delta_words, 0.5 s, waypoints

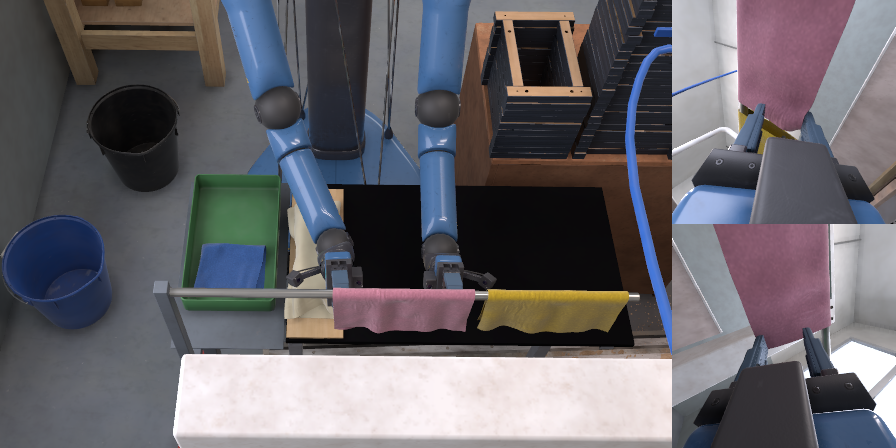R 26 1301 632, 6 -50 -86, -3 -87 50, 52. L 232 1302 629, -1 -53 -85, -1 85 -53, 52. Base. Camera 1542, 1 85 53, 100 -1 0

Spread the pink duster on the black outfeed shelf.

R right 1 down 1 near 3 close 35 L down 1 near 4 tipaway 0 close 35 B500500500
